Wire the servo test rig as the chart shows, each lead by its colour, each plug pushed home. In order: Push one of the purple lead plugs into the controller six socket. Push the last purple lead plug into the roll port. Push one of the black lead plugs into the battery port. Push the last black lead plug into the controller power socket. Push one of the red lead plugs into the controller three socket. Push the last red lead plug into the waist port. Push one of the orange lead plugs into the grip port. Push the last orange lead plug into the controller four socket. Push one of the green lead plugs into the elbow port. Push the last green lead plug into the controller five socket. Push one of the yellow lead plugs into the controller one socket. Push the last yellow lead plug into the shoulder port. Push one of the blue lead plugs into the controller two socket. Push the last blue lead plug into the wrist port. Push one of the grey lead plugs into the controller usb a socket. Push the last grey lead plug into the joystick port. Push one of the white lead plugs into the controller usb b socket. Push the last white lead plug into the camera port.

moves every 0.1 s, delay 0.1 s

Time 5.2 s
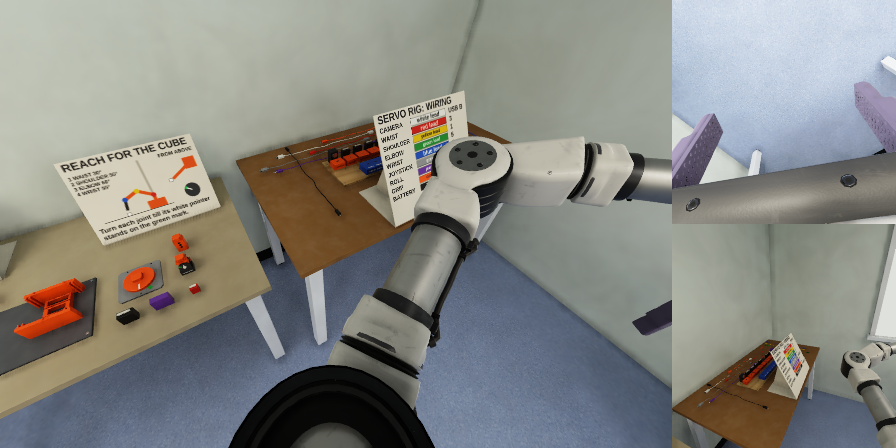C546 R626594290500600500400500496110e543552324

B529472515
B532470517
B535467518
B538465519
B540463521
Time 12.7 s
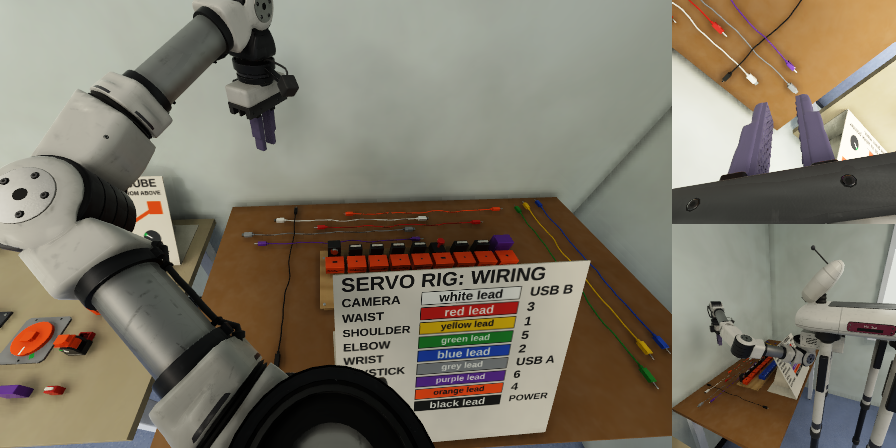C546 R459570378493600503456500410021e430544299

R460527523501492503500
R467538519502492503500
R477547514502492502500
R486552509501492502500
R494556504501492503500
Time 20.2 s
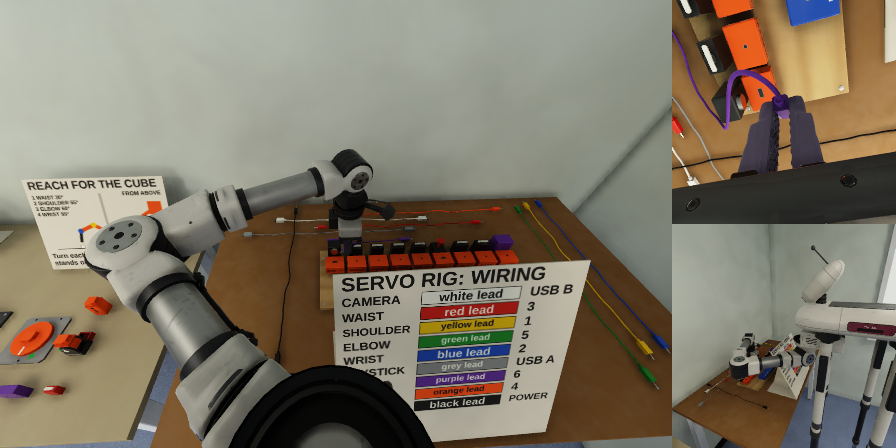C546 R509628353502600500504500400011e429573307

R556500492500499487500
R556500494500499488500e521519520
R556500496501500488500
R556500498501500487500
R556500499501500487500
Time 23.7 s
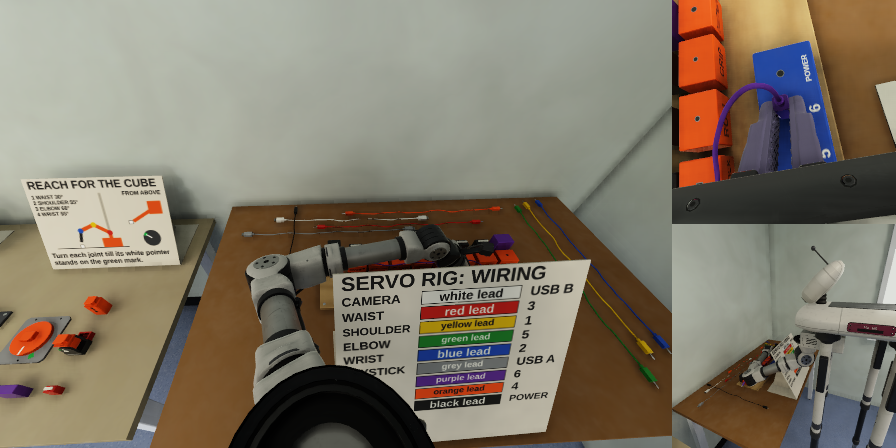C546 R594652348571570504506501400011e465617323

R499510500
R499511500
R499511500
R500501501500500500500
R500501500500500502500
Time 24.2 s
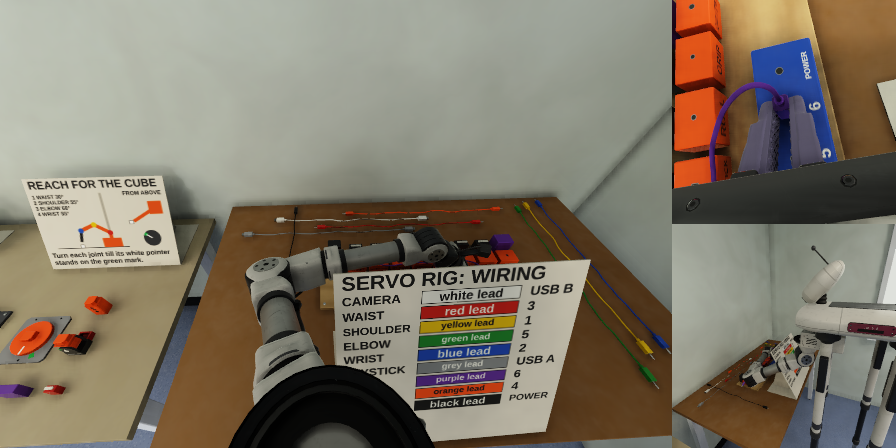C546 R595654348572569504506500400011e465618323

hold
hold
hold
hold
R499501500499500500515
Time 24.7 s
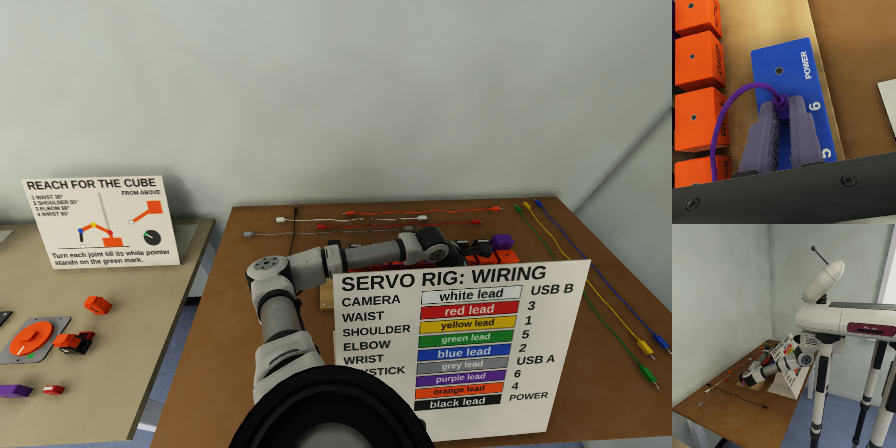C546 R594654348571570504506501400011e465617323

R499501500499500501500
hold
hold
hold
hold
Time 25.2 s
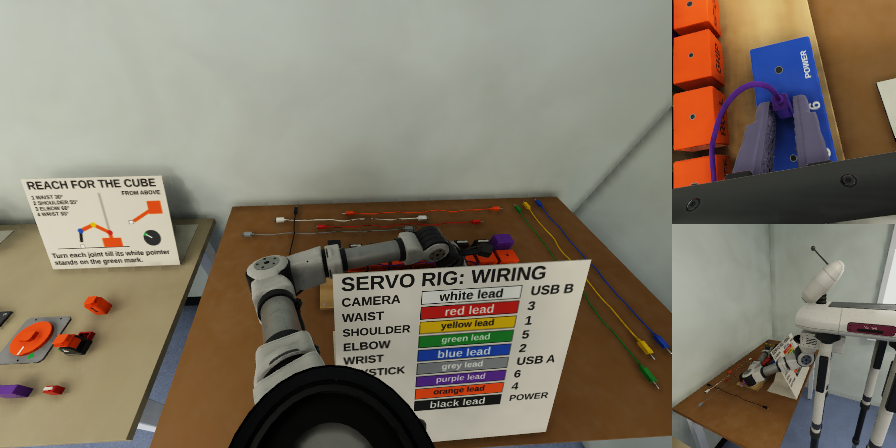C546 R594654347571571504506500400024e465617323

hold
R497497500500500501500
R492491500500500502500
R487482500500501505500
R483474499500502509500
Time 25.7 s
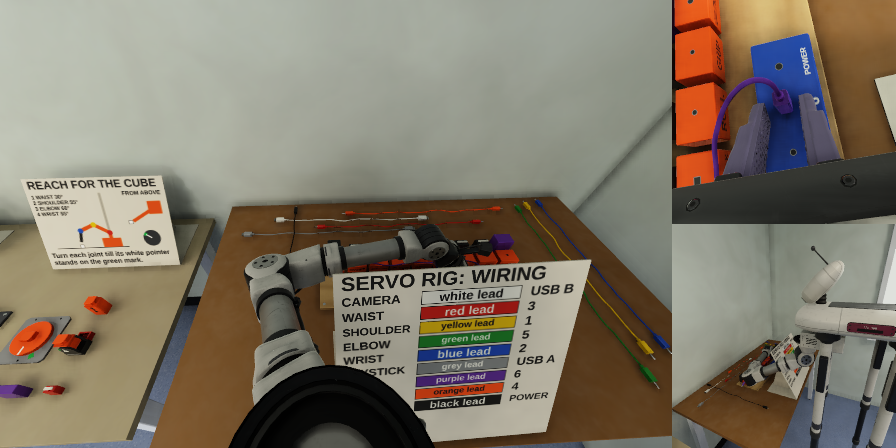C546 R592652347570572504506500400026e464615323

R481465500500502512500
R479459501499501512500
R470464504499501512500
R458477507499502513500
R449489509500502513500
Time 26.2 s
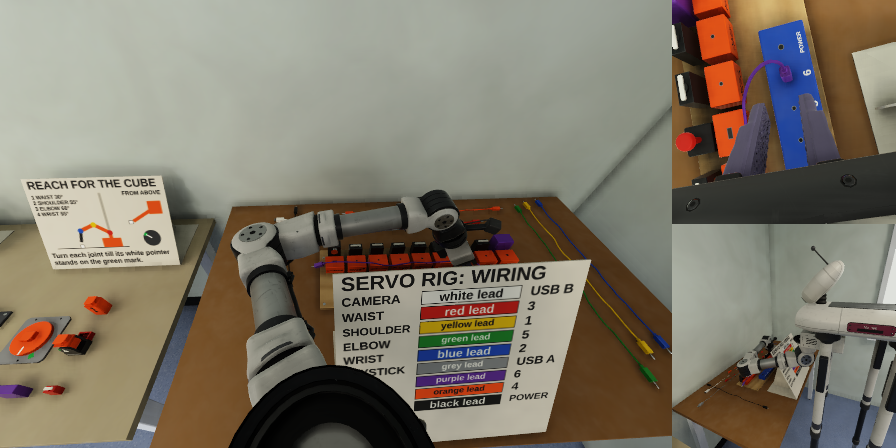C546 R581635348554584502503500400026e461597329

R446496509500502512500
R445499509500502512500
R445500509499502513500
R445501509499501513500e477487486
R445501509500501513500
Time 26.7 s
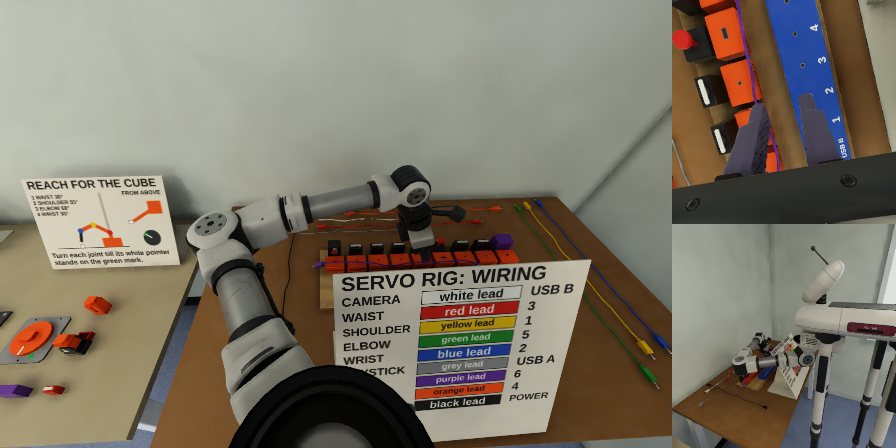C546 R552632352534594500500500400026e447585323

R445500509500502513500
R445500509500502512500
R445501509500502512500
R445501509500501513500
R446501509501501513500
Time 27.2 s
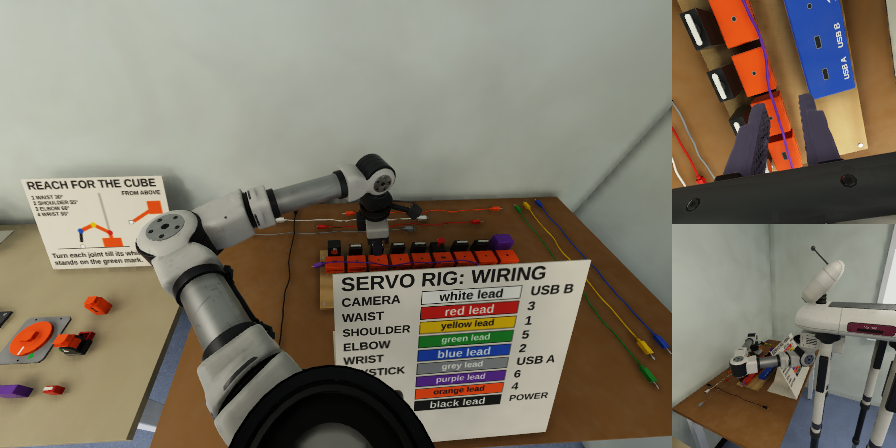C546 R523632357512599499497500400026e436577315

R446502509501502513500
R448507508500502513500
R450513508500502513500e490494488
R461521506501501512500e495500494
R476526504501501512500e502502503
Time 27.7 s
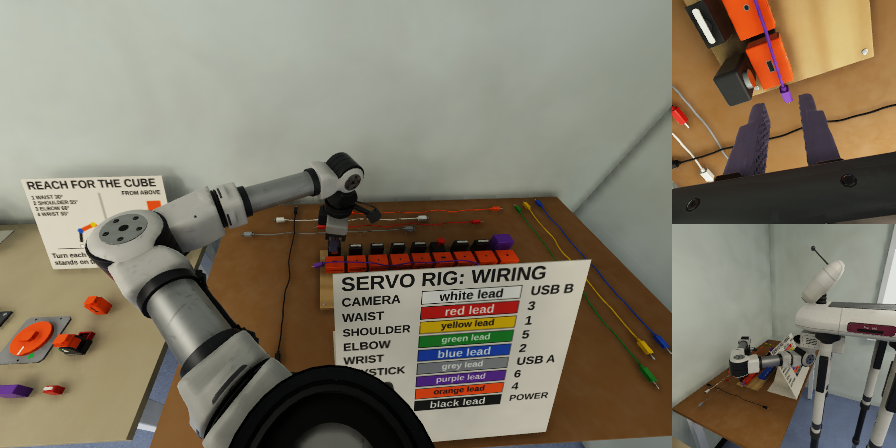C546 R494635362488599500493500400026e429570307

R490524502501502511500e507502509
R497519501501502509500
R500511500501501506500
hold
hold
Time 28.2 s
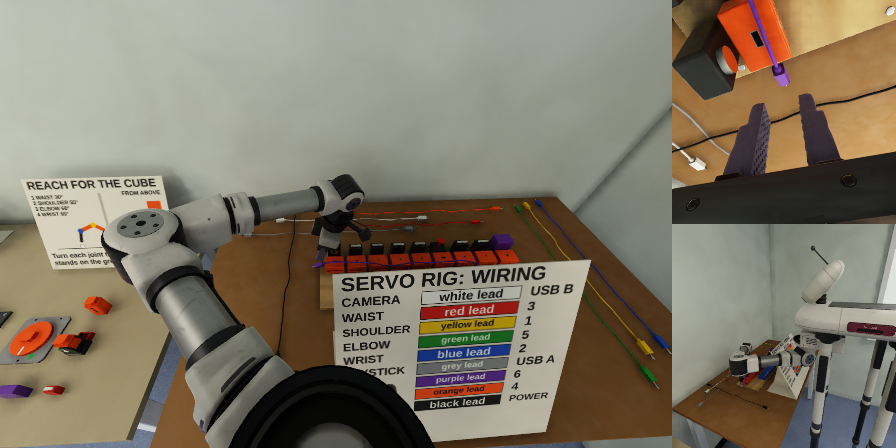C546 R488646363471596502491500400026e432572310

R500501500500499500495
R496507501
R493513501500498499500
R493517501500496498500
R495519500500496499500
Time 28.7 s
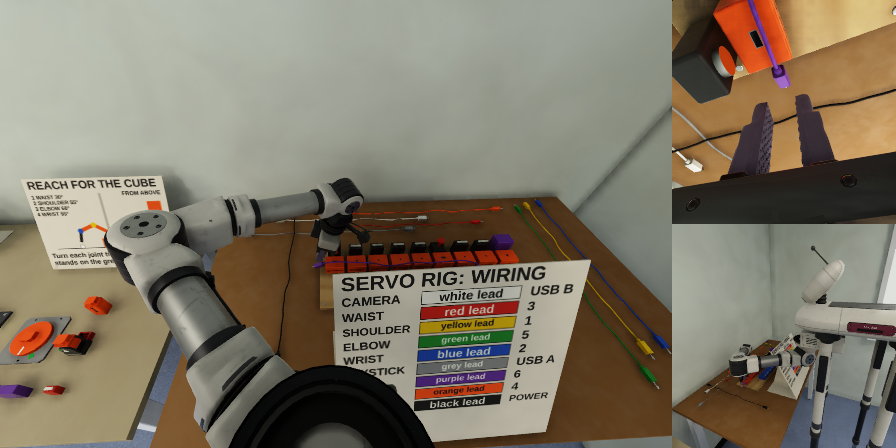C546 R486649363471596502493500400021e431573310

R497518500500497499500
R499514500500498499500
R500508500
R500502500500499500500
R500500500
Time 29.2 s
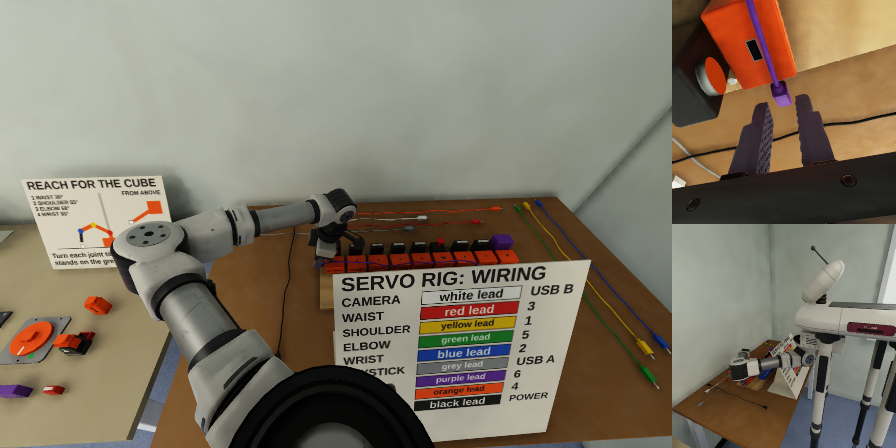C546 R485657363473596500498500400021e431578309

hold
hold
R500502500
R500505500
R500506500
R500506500
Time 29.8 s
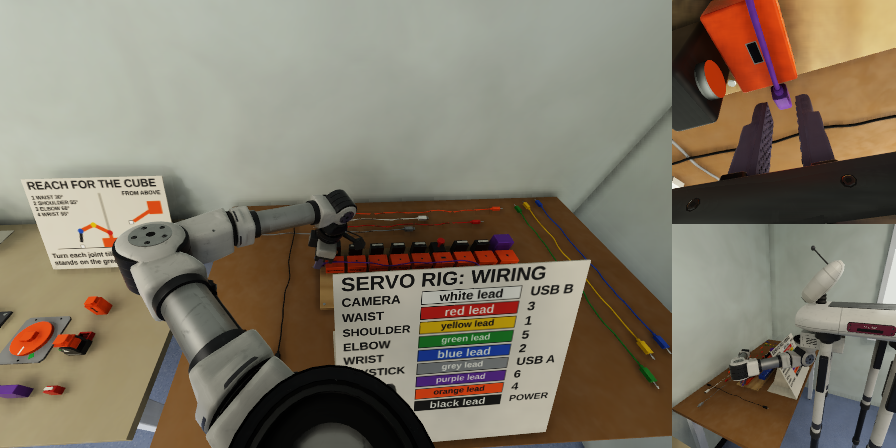C546 R485658363473596500499500400021e431578310

R500505500
hold
hold
hold
Re501491502
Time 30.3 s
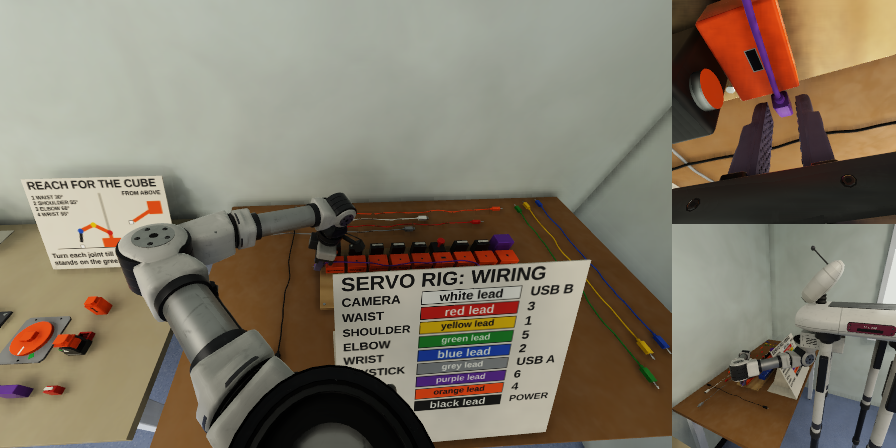C546 R485660363473596500499500400021e431579310

Re505475505
R500500500e508465507
Re512463508
Re515462508
Re516465507
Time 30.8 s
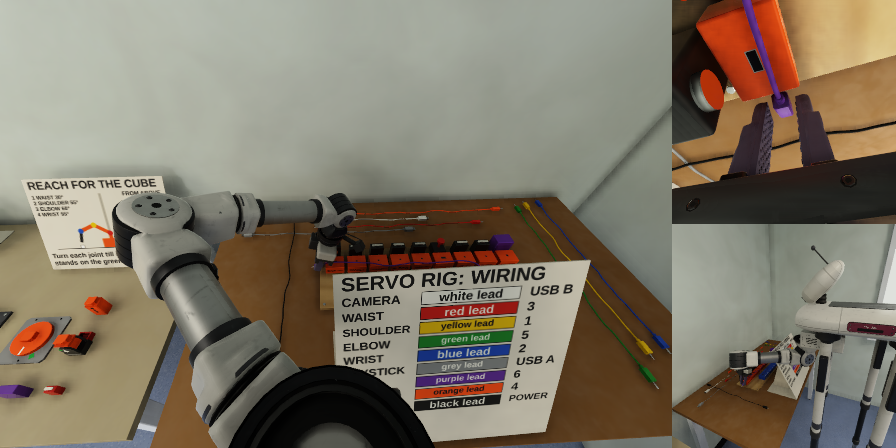C546 R485660363473596500499500400021e435567313

Re517467506
Re515475505
hold
hold
hold
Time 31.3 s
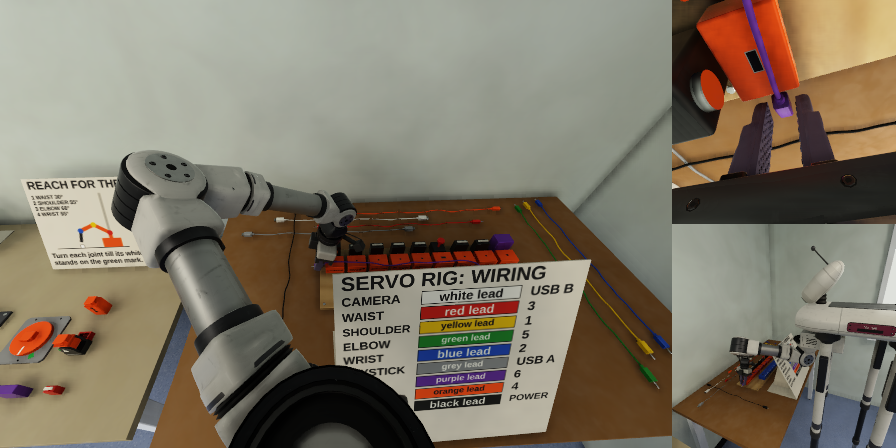C546 R485660363473596500499500400021e442552316

R500500500500500500479
hold
hold
hold
hold
hold
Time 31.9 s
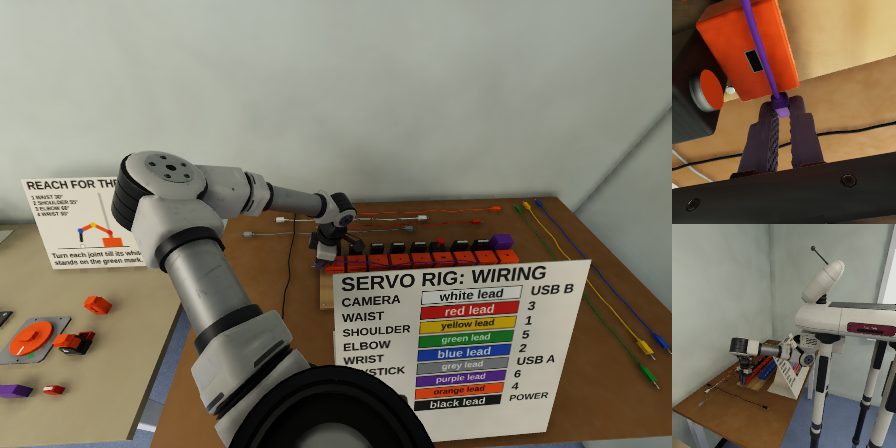C546 R485660363473596500499500400011e442553316

R500495500e496501497
R500488500500500499500e490504493
R499479500500500496500e485500487
R499470500500500493500e485491482
R501459501500500492500e482492478
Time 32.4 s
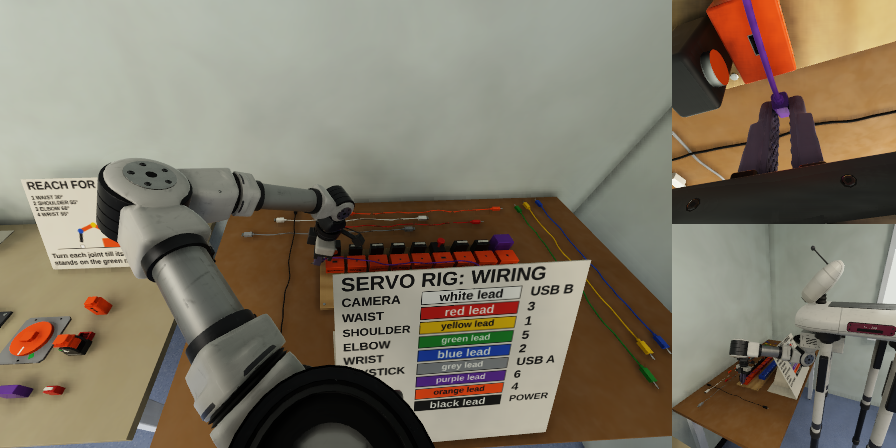C546 R485653363477597500499500400011e439553312

R505450502500499492500e482497479
R510448506500499491500e490492485
R519450511499499491500e499491495
R530458517499500492500e505507509
R538469522500500492500e512515520
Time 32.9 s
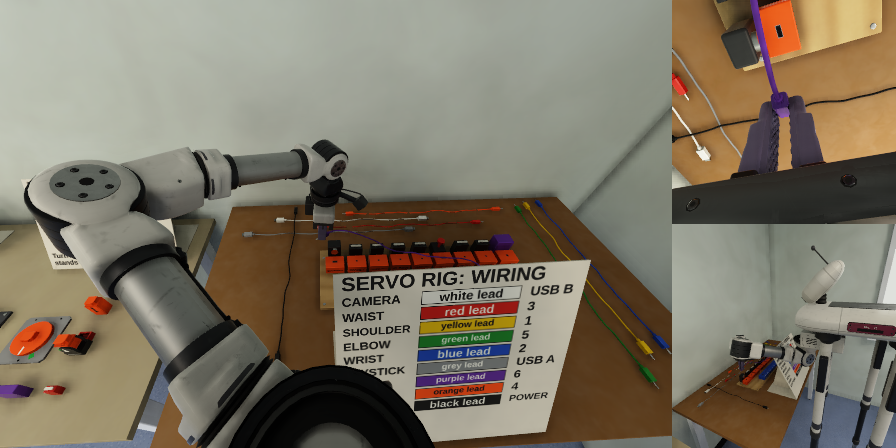C546 R491627367493600500500500400011e432549304

R544480526500499491500e519512525
R548489527500499491500e526510529
R550496527500500491500e529510529
R550499528501500491500e530512528
R550500528501499491500
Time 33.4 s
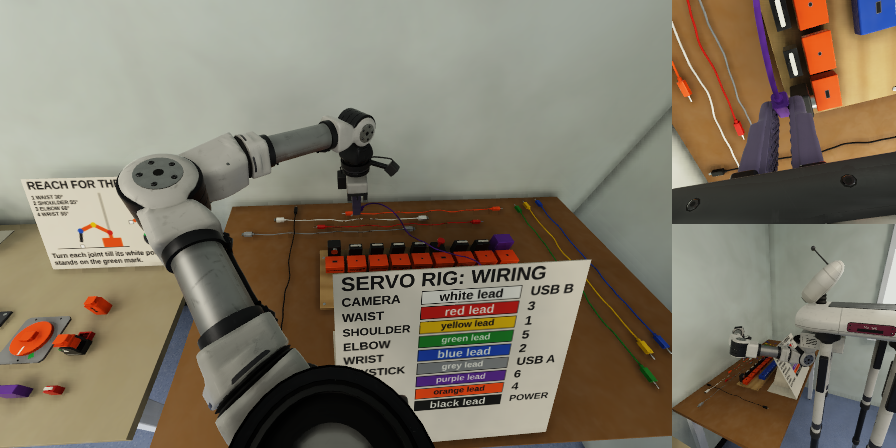C546 R515619380508600499500499400011e443555317

R550501528501499491500
R550501528501499492500
R550500528501499492500
R550500528501499491500
R550501528501500491500
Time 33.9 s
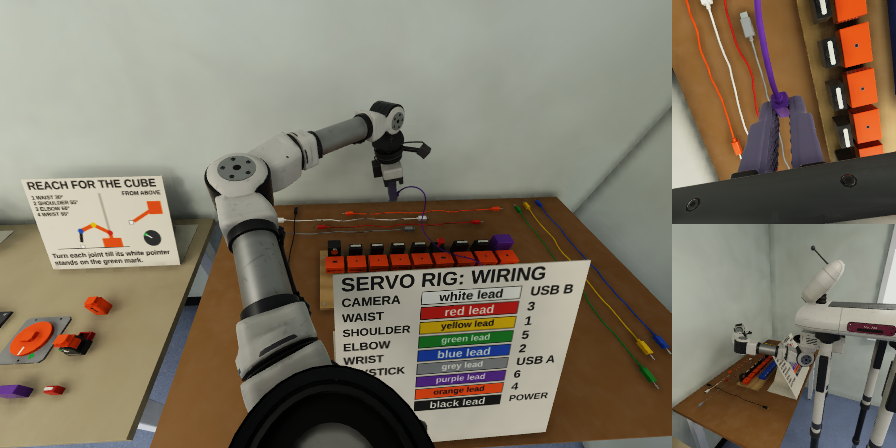C546 R542619395524597500502499400011e462562330

R551501525501500491500
R553500520501499491500
R554500509501499491500
R554500495501499491500
R549501480501499491500
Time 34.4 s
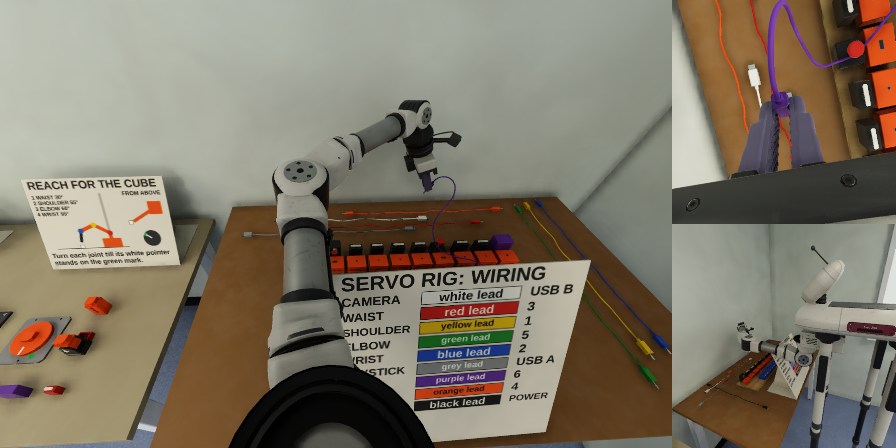C546 R570619404539592500503499400011e484569338

R541500466501499491500
R533501456501499491500
R527504451500500491500
R523512451500500491500
R520522454500500491500
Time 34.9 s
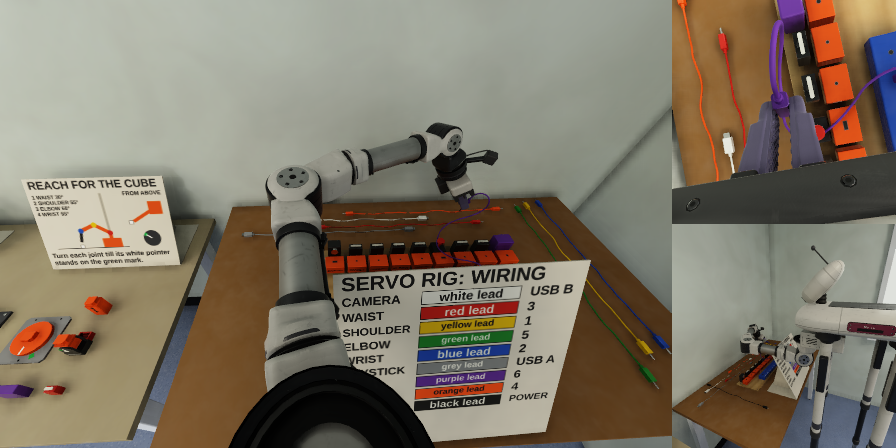C546 R590621384553584502504500400011e481572338

R516534463500500491500
R511544475500500491500
R506545486500500491500
R502540495500499492500
R500531499500499493500
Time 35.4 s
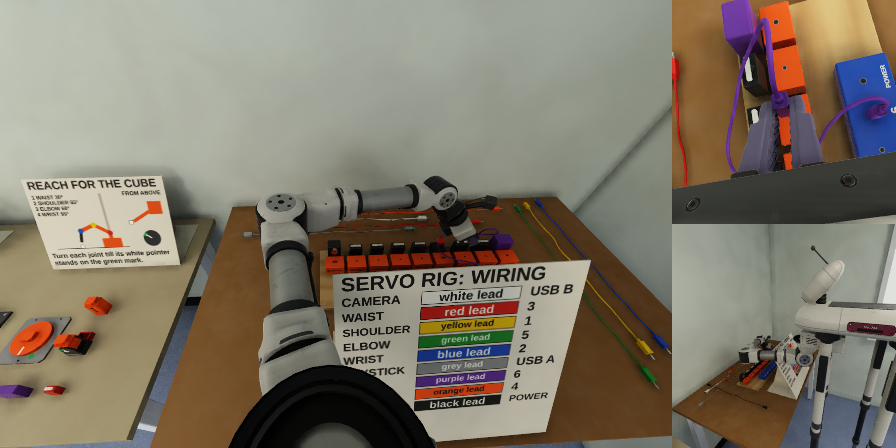C546 R596640369567575503505500400011e474585336

R500521500500500495500
R500512500
R500505499
hold
hold
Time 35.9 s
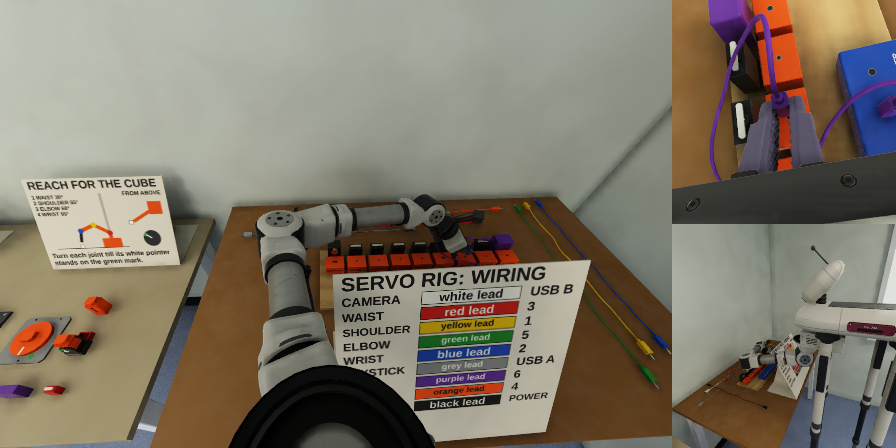C546 R596649369571571503505500400011e472595334

hold
R500501501
R500504501
R499506501
R499506501
R500505500
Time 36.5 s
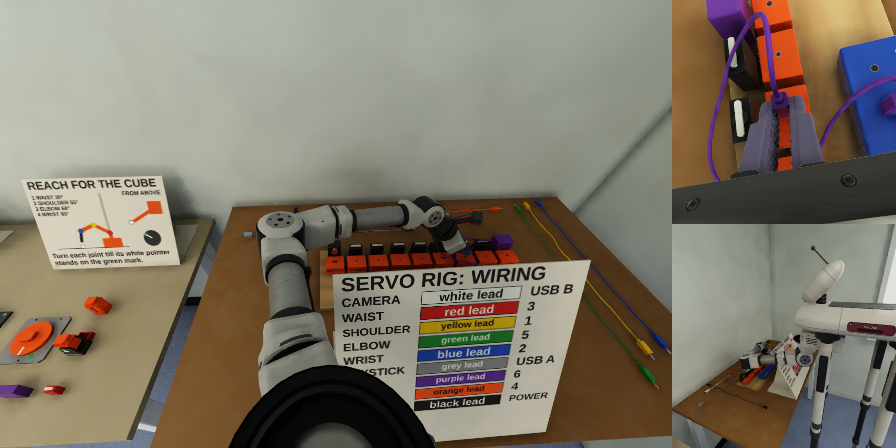C546 R596650370571571503505500400011e472595333

R500506499
R500506500
R500506500
R499507501
R499508501
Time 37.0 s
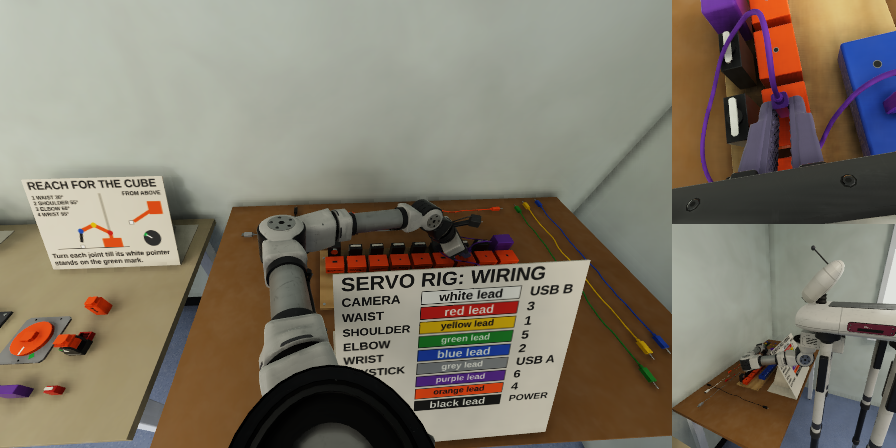C546 R596653370571570503505500400011e472597333

R499508501
R499509501
R499511501
R499512501
R499511501
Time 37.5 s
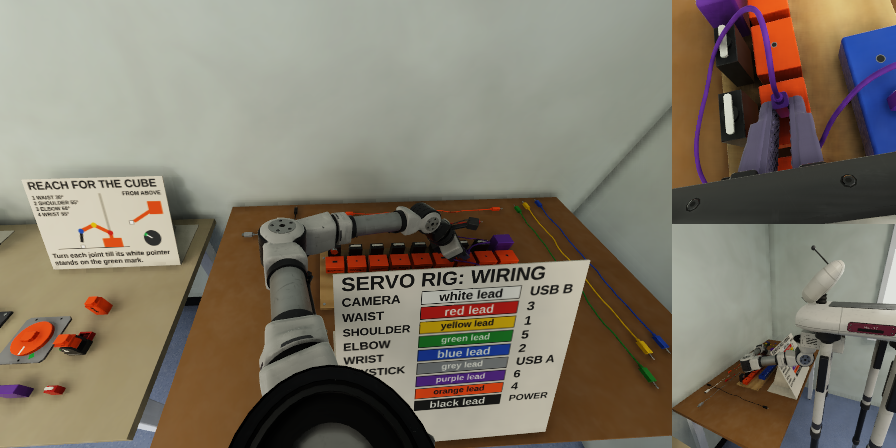C546 R596655370572570503505500400011e472599333

R499513501
R500501501500500501500
hold
hold
hold
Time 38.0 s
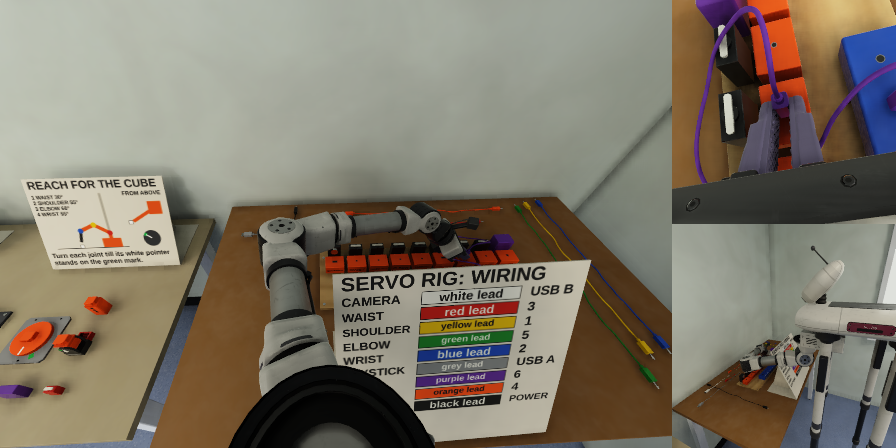C546 R596655369572570503505499400011e472599333

hold
hold
R499502501500499501514
R499502501500499501510
hold
hold
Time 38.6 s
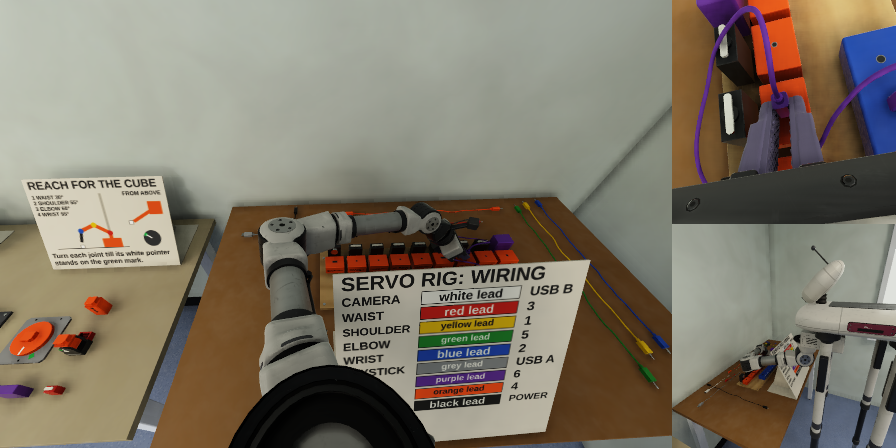C546 R596655370571570504505500400011e472599333

hold
hold
R499498499501501501500
R494493499501502502500
R488486500502503502500
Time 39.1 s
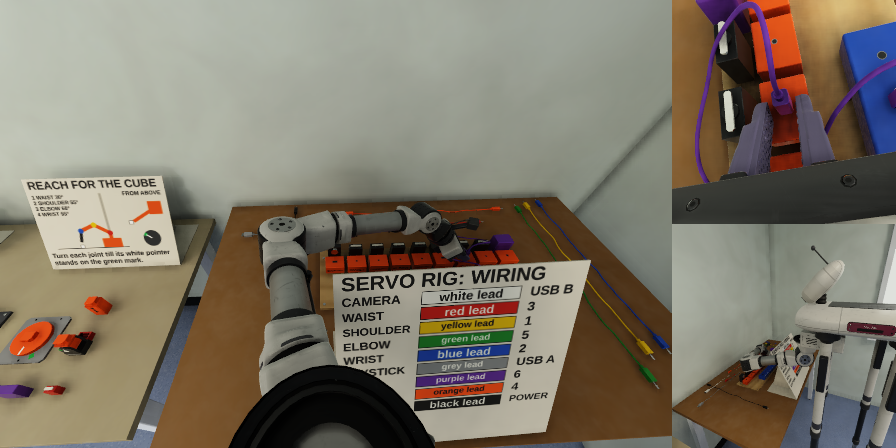C546 R595655369570571504505500400021e472598333

R484476500504507504500
R482468500506510507500
R481460500507512508500
R476460502506512508500
R463470504506512507500
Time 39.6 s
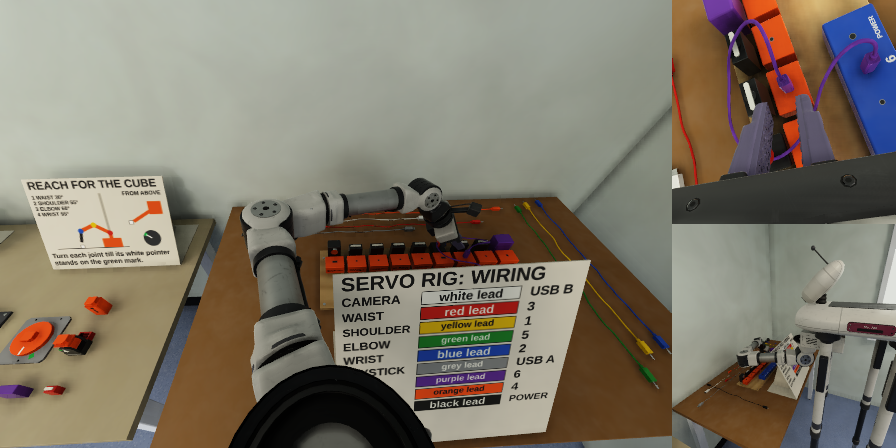C546 R586639370563578500488510401021e467587333

R452483506506512507500
R446493507506512508500
R445497507506512508500
R445500506507512508500
R445500507507512508500
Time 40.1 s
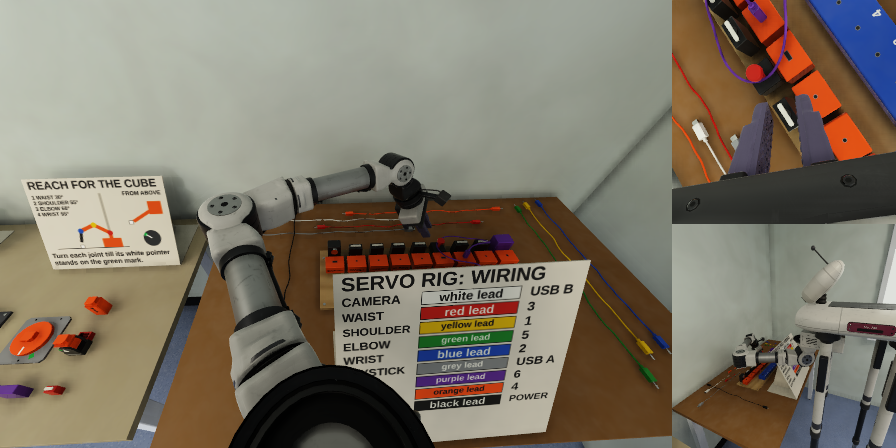C546 R559632373551586498465518408021e454579328

R445501508506512508500
R445501508506511507500
R446501510506511508500
R447501514506512508500
R448501518506512508500
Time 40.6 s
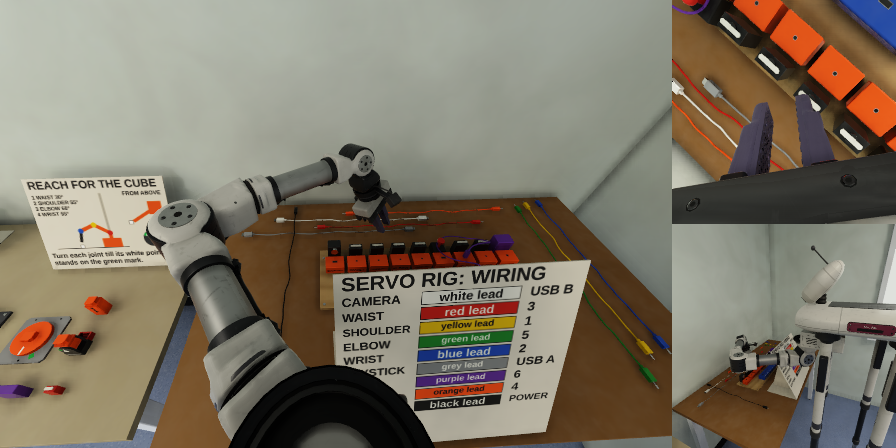C546 R530632377538592499443522421021e441575319

R449502521507512508500
R451502524507511508500
R453503527507511508500
R454503531506512508500
R456504534506512508500
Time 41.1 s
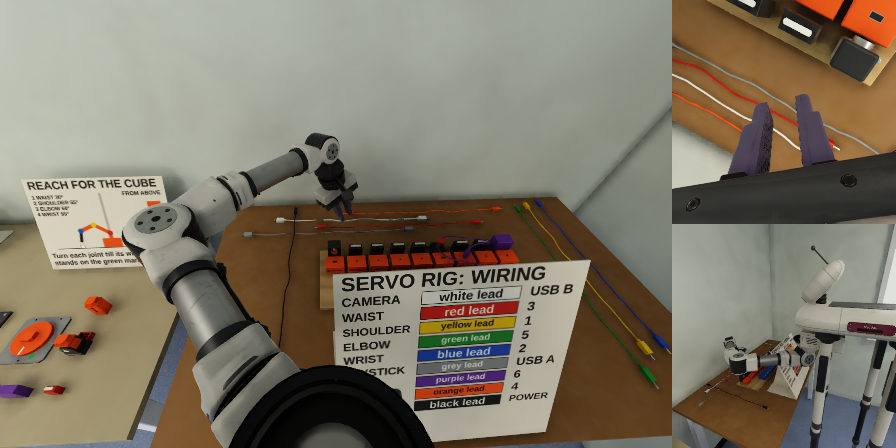C546 R503633390525597504425522438021e436573314

R459504536507511508500
R460504537507511508500
R460503538507512508500
R460505538508512508500
R460508537508512508500
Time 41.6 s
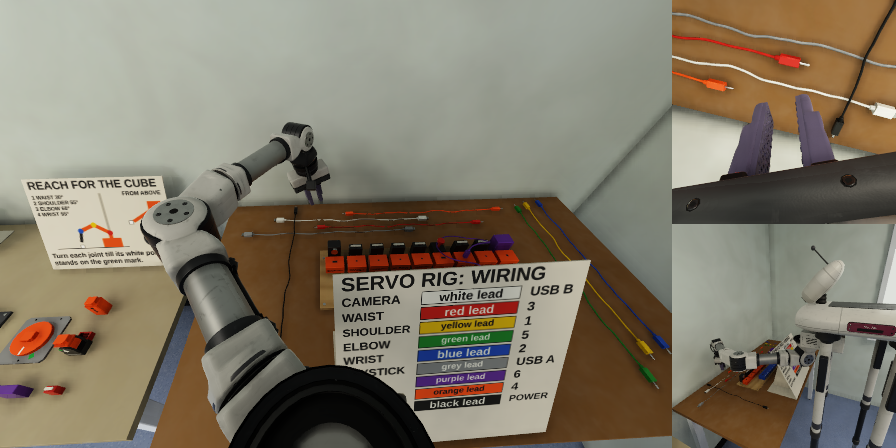C546 R481635409513599511410516459021e440573318

R461512536507511508500
R465519534507511508500
R472526528508512508500
R482531518508512508500
R492530508507511507500
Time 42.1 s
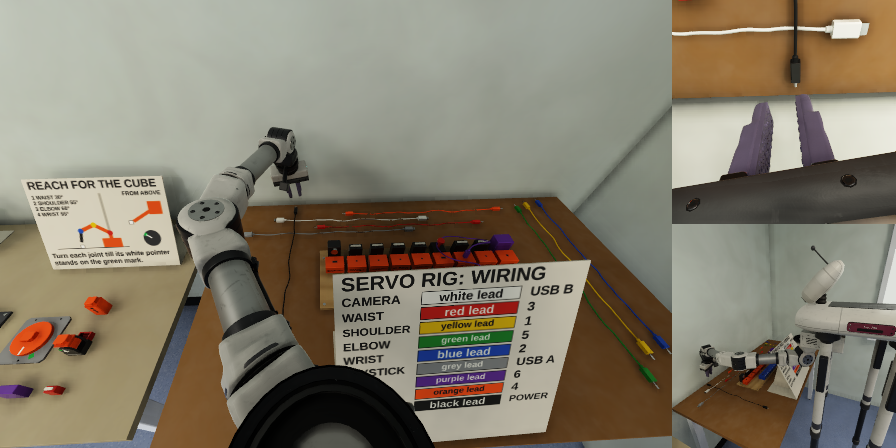C546 R462645426503598522402507481021e447578324

R498523503506509506500
R500515501504506504500
R501507501502503502500
hold
hold
